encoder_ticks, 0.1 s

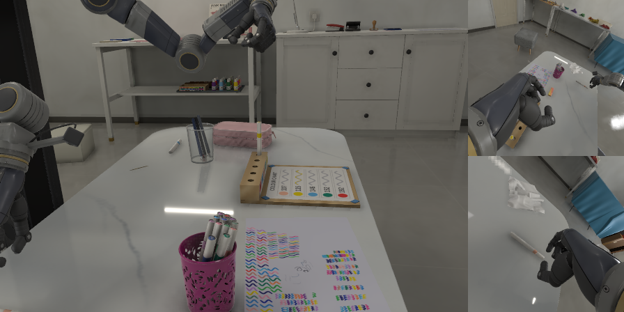R joints 69 40 -89 93 3 -91 87, 464 -368 72, 0 0 -100, 41 -91 0, 11, tips 17 28 107, 18 66 107, 6 44 74, -10 40 66, -21 39 60. L joints 42 58 -32 71 86 -99 10, 529 201 343, -38 -67 -64, -90 41 10, 14, tips 18 -26 107, 17 -67 108, 6 -44 74, -10 -40 66, -22 -39 60. Torso joints 379. Base. Camera 1027 -625 404, -50 80 -33, 85 52 -3
2830,2506,1031,3107,2082,1009,3043,11,17,28,107,18,66,107,6,44,74,-10,40,66,-21,39,60,2522,2713,1681,2860,3030,924,2163,14,18,-26,107,17,-67,108,6,-44,74,-10,-40,66,-22,-39,60,379,0,0,2048

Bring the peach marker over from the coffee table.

2839,2502,1046,3045,2078,1044,3059,11,17,28,107,17,66,108,6,44,73,-10,40,66,-21,39,59,2522,2713,1681,2860,3030,924,2163,15,18,-26,107,18,-68,108,6,-44,74,-10,-40,66,-21,-39,60,379,0,0,2048
